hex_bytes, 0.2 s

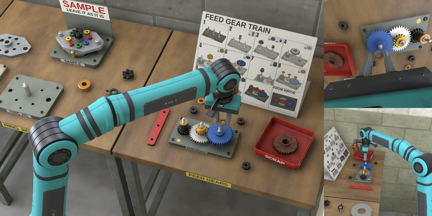R 89 1447 1135, 0 100 0, -96 0 29, 27. Camera 1565, -6 77 64, 100 8 0

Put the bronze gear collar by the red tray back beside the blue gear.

82982E8C58007FC854D3C
